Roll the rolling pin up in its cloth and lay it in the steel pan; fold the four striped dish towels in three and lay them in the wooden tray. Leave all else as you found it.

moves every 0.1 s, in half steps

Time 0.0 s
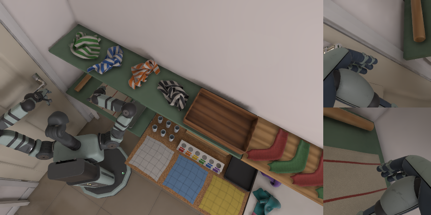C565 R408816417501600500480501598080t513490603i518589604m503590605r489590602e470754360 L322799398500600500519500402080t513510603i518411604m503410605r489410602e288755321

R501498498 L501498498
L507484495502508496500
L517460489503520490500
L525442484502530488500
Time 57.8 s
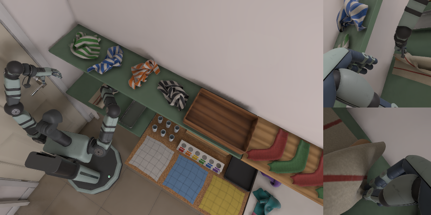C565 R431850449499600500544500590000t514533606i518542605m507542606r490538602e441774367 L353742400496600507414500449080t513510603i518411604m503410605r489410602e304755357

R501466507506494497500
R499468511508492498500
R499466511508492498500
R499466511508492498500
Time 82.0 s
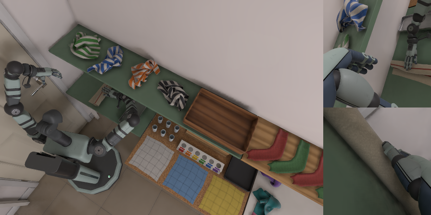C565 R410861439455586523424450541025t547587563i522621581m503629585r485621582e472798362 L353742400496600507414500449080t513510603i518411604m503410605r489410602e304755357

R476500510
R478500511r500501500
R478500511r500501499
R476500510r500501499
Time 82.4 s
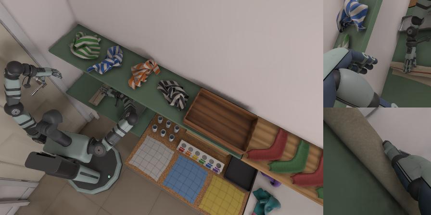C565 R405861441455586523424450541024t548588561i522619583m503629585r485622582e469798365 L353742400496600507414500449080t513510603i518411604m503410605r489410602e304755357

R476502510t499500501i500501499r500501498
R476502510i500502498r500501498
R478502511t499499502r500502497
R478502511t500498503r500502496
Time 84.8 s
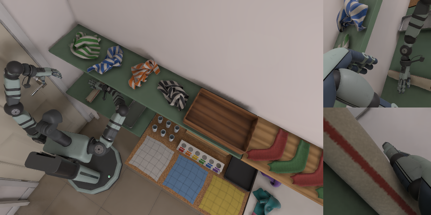C565 R379859455456587523424450541025t546587563i522621581m503629585r486620585e451800380 L353742400496600507414500449080t513510603i518411604m503410605r489410602e304755357

Rt501500500
hold
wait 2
R501500498
R504476497498500499500
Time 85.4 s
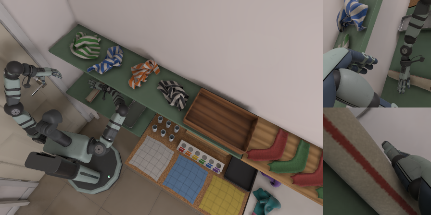C565 R379859455456587523423451541025t547587563i522621581m503629585r486620585e451800380 L353742400496600507414500449080t513510603i518411604m503410605r489410602e304755357

R506450497497500496500t499501500
R510432494494500486500
R515432492488500475500
R517430493486500472500t498501500
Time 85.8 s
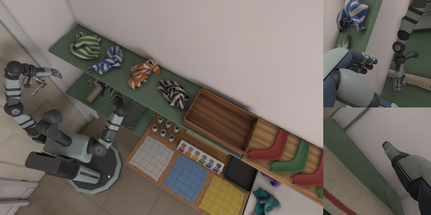C565 R383846454467593517418463544025t546587563i522621581m503629585r486620585e449790376 L353742400496600507414500449080t513510603i518411604m503410605r489410602e304755357

R519436494485500474500t501500500
R512460495489500483500
hold
hold
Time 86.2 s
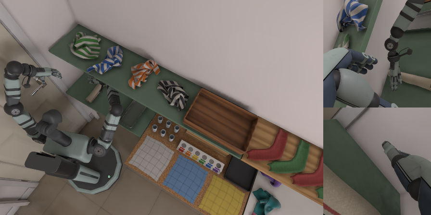C565 R385839453477597511415474546025t547587562i522621581m503629585r486620584e444783373 L353742400496600507414500449080t513510603i518411604m503410605r489410602e304755357

hold
R501498498t499500500
hold
Rt502499501i500498502
Rt516484510i498492509m500494506r500502498
Rt518460525i497481516m500484513r501496504
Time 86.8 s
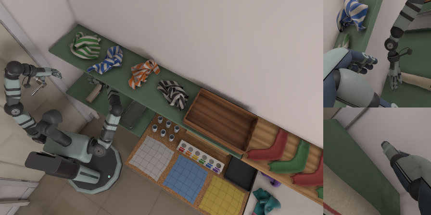C565 R385839453477597511415474546026t551584564i522618585m503628587r486620584e444783373 L353742400496600507414500449080t513510603i518411604m503410605r489410602e304755357

Rt500436537i496474519m500470517r502482513
Rt464424533i497478513m500469513r503478515
Rt451439518i498488506m500480507r503479511
Rt464462504m500489503r502485506
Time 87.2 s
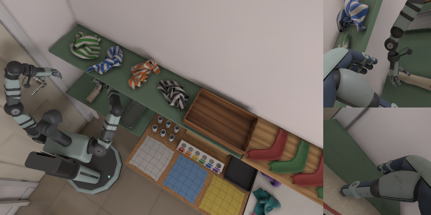C565 R385839453477597511415474546072t533507606i518589604m504594604r489599599e444783373 L353742400496600507414500449080t513510603i518411604m503410605r489410602e304755357

Rt484482497m500495501
Rt493492498
R499502497501500498500t495503500i500497501m500496500r500495501
R499510497500500496500t496505501i500495501m500495500r500494500
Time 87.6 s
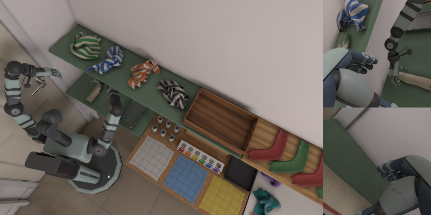C565 R385839453477597512415474546080t515491604i517589604m504589605r490589602e444783373 L353742400496600507414500449080t513510603i518411604m503410605r489410602e304755357

R501514498498500495500
R501516498497498494500t499504501m499500500r500497500
R501516498497498494500t500510501i500496501m500499500
R501516498497500494500t499500500i500499500m500498500
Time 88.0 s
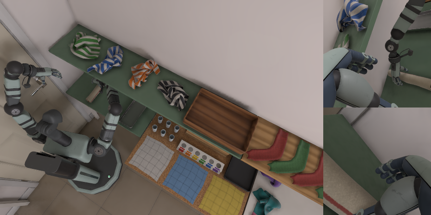C565 R385842453481598510414478546076t513496605i517584605m503586605r490584602e442783374 L353742400496600507414500449080t513510603i518411604m503410605r489410602e304755357

R501512498
Rt500495499
hold
hold
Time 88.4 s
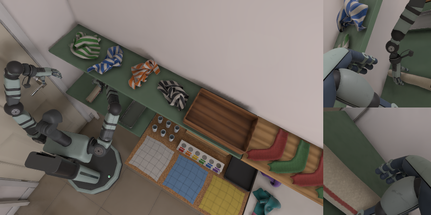C565 R386845453483598509413481546075t512496604i517583605m503584605r490584602e441783375 L353742400496600507414500449080t513510603i518411604m503410605r489410602e304755357

R499500497
hold
R501504498
R501508498
R501510498
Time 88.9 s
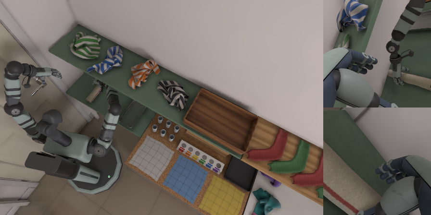C565 R386846453483598509413481546075t513495604i517583605m503584605r490584602e442784375 L353742400496600507414500449080t513510603i518411604m503410605r489410602e304755357

R499510497
R499510497
R499510497
R501510498
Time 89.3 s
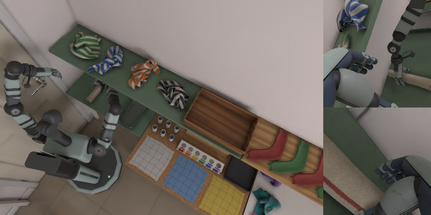C565 R386848453483598509413481546075t513495604i517583605m503584605r490584602e442784376 L353742400496600507414500449080t513510603i518411604m503410605r489410602e304755357

R501510498
R501510498
R501512498
R499512497
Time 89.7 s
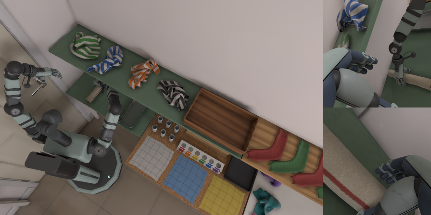C565 R386851453483598509413481546075t513495604i517583605m503584605r490584602e442785376 L353742400496600507414500449080t513510603i518411604m503410605r489410602e304755357

R498510499
R500508500
hold
hold
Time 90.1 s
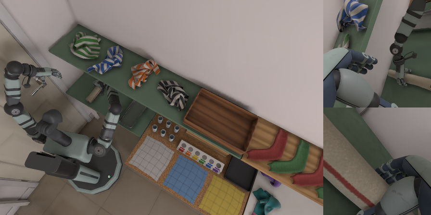C565 R386853453483598509413481546075t513495604i517583605m503584605r490584602e442786377 L353742400496600507414500449080t513510603i518411604m503410605r489410602e304755357

hold
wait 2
R502498496
hold
hold
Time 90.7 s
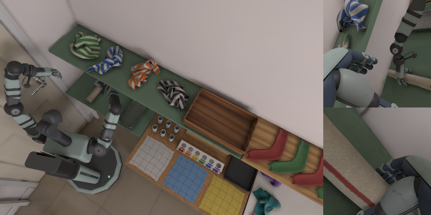C565 R386853453483598509413481546075t513495604i517583605m503584605r490584602e442786377 L353742400496600507414500449080t513510603i518411604m503410605r489410602e304755357

hold
Rt500503500i500497500m500498500r500497500
Rt500506500i500495500m500496500r500495500
Ri500495500m500495500r500495500
Rt500505500i500495500m500495500r500495500
Rt500505500i500495500m500495500r500495500
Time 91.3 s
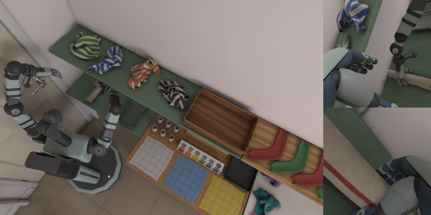C565 R386853453483598509413481546064t513501604i517577605m503579605r490578602e442786377 L353742400496600507414500449080t513510603i518411604m503410605r489410602e304755357

Rt500505500i500495500m500495500r500495500
Rt500505500i500495500m500495500r500495500
Rt500505500i500495500m500495500r500495500
Rt500505500i500495500m500495500r500495500
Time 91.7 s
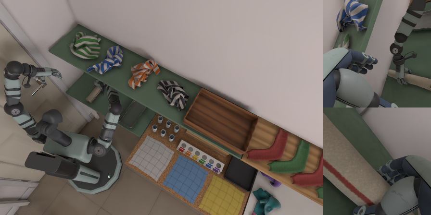C565 R386853453483598509413481546050t513508604i517570605m504572605r490571602e442786377 L353742400496600507414500449080t513510603i518411604m503410605r489410602e304755357

Rt500505500i500495500m500495500r500495500
Rt500504500i500495500m500495500r500495500
Rt500504500i500495500m500495500r500495500
Rt500504500i500495500m500495500r500495500
Ri500495500m500495500r500495500
